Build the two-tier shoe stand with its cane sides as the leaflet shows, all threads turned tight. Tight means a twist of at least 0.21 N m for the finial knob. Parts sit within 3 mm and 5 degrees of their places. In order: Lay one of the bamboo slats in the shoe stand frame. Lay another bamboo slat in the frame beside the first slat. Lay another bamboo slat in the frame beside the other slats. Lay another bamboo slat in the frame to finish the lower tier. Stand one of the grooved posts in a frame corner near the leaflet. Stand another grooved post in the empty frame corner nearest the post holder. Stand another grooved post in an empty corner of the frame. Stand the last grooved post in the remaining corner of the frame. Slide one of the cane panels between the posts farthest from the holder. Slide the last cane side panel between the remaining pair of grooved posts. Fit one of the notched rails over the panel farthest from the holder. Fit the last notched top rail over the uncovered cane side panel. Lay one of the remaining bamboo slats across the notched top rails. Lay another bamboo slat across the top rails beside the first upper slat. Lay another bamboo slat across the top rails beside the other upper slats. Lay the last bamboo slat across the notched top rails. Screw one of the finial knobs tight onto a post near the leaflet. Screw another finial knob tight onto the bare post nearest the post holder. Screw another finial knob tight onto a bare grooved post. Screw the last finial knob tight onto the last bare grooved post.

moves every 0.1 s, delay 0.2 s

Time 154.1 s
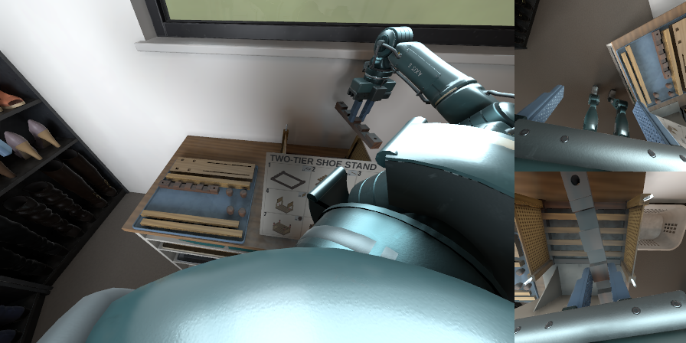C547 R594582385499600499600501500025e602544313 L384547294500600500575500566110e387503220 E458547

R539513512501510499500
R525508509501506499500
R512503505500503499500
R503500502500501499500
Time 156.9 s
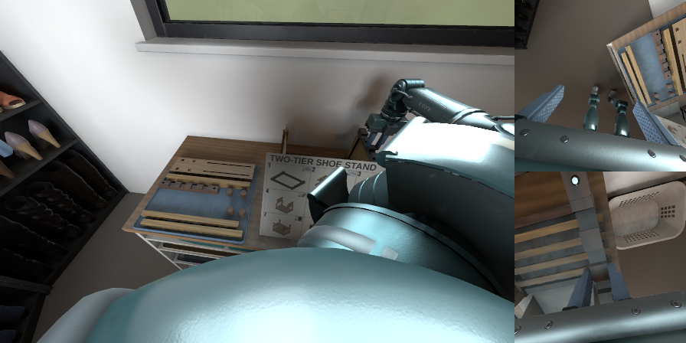C547 R611609380500600499599500484025e606549305 L384548294500600500575500566110e387503220 E458547

hold
hold
R500502500500499500513
hold
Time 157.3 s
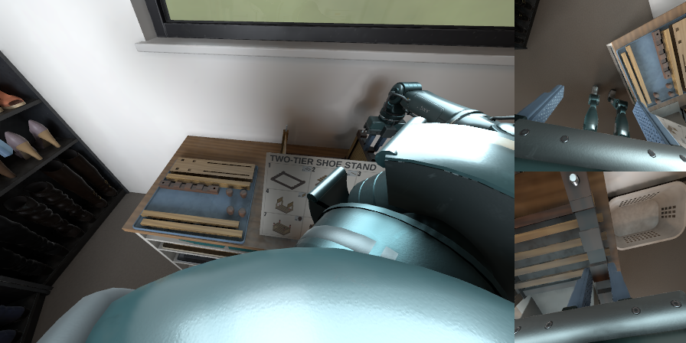C547 R611610380500600499599500485026e606549306 L384548294500600500575500566110e387503220 E458547

R500500500500500500500
hold
R498494499
R494485499500498500500
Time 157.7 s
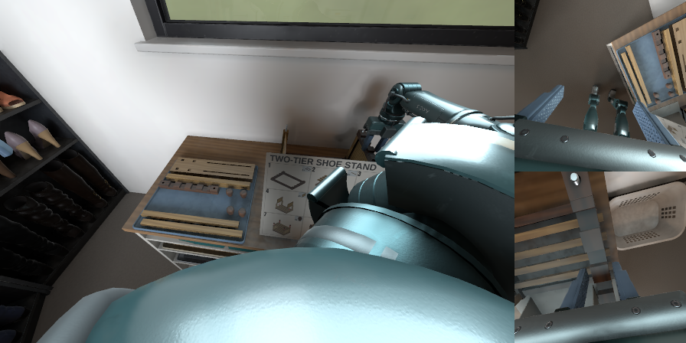C547 R611610380500600499599500485038e606549305 L384548294500600500575500566110e387503220 E458547

R480481498500494500495
R460484496500489500500e501501498
R446490495500485500500e500501500
R439495494500483500500e498498505
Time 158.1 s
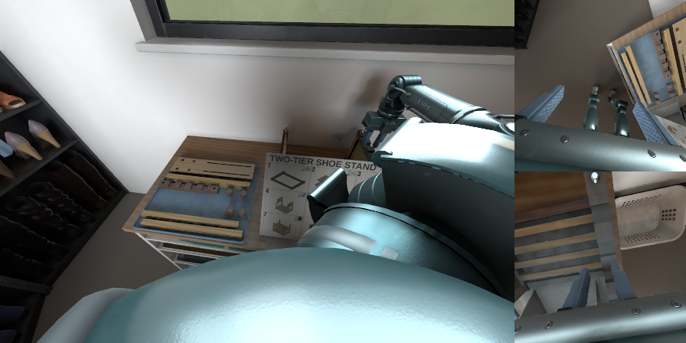C547 R602604379500600500600500494033e607549304 L384548294500600500575500566110e387503220 E458547

R437498493499483500500e495496511
R437499494500483501500e493496514
R436499494500483501500e490494519
R436499493499482501500e488490522
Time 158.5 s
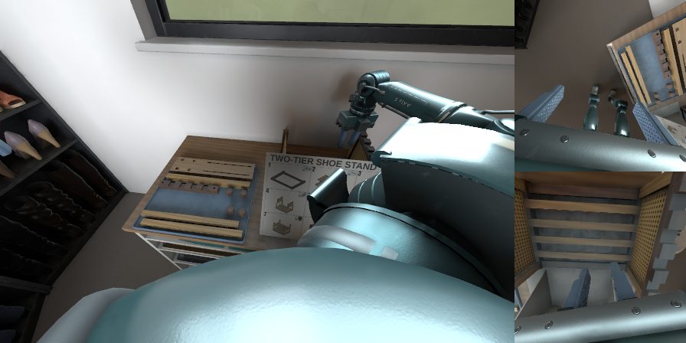C547 R575602377501600500598499519033e605547308 L384547294500600500575500566110e387503220 E458547

R436500493499482501500e484489526
R437500494500483500500
R437499494500483500500
R438499493500483501500
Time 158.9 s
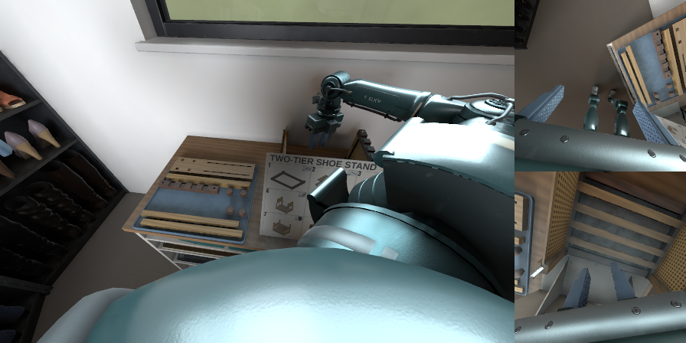C547 R547601374501600500590499544033e598542320 L384548294500600499575500566110e387503220 E458547

R438498494500483501500
R437498494500482501500
R437500494500482501500
R438504494500483500500e451484528
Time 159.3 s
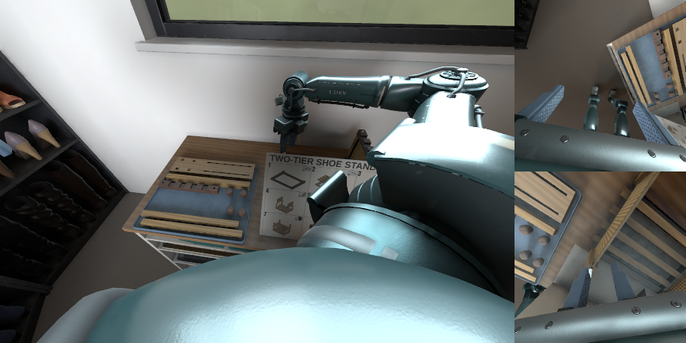C547 R520601372501600500575499566033e583536334 L384548294500600500575500566110e387503220 E458547

R440512494500484500500
R444522495500485501500
R449533495500486501500
R452539496500486501500
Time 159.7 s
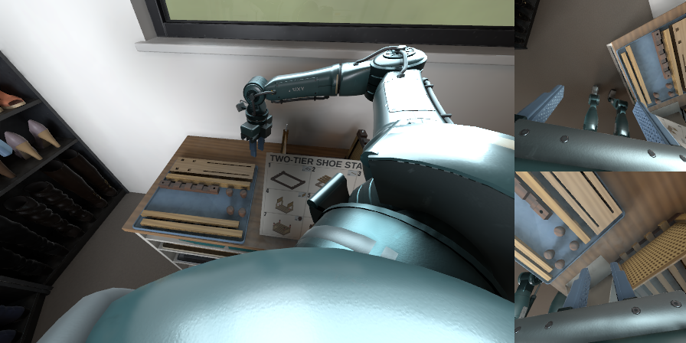C547 R493606369501600500556500583033e561531345 L384548294500600500575500566110e387503220 E458547

R452542496500486501500
R452542496500487501500
R454540496501488501500
R457538497501488501500
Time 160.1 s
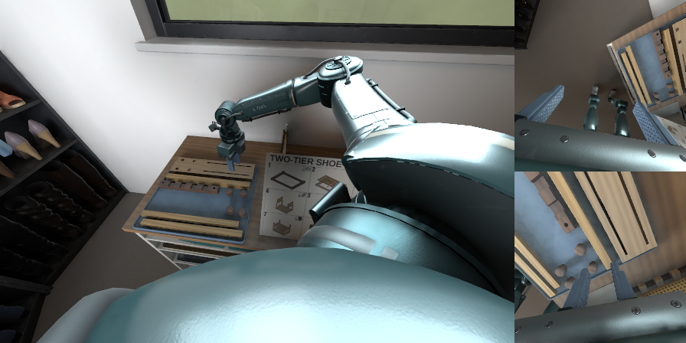C547 R469626367500600499536501593033e538539349 L384548294500600500575500566110e387503220 E458547

R465532498501490501500
R476523499501493500500
R487513500501496500500
R495505501
